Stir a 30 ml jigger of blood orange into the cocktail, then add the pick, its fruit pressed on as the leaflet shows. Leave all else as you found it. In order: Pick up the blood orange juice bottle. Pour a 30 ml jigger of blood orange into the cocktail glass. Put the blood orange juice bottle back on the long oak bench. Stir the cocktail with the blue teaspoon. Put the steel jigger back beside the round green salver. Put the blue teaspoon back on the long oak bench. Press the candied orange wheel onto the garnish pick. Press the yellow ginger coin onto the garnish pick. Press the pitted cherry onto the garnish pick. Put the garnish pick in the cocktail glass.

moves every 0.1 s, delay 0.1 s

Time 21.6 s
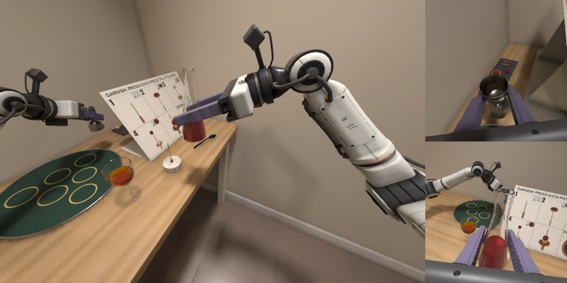C536 R480540332412542523525500597048e590559290 L384562377496557582600500505044e372561258 E503536

L534473466500507499500
L535473467499508499500
L536473467499509499500
L537473467500510500500
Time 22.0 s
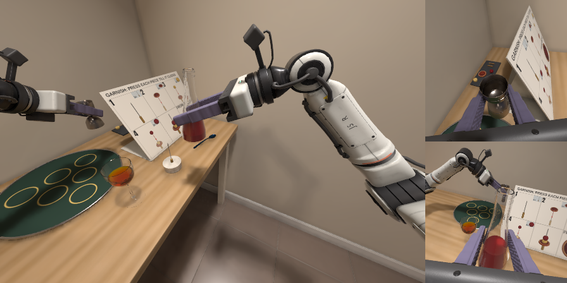C536 R480540332412542523525500597048e590559290 L399551363505557582600500494044e368556253 E503536

L539473467500512500500
L540473468500513499500
L540473469500513499500
L540475470500514499500
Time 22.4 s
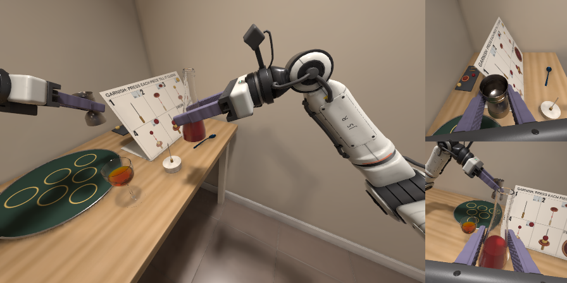C536 R480540332412542523525500597048e590559290 L416540349519557580597500477044e368552253 E503536

L538477472500514499500
L530482478500511500500
L521487485500508500500
L512493493
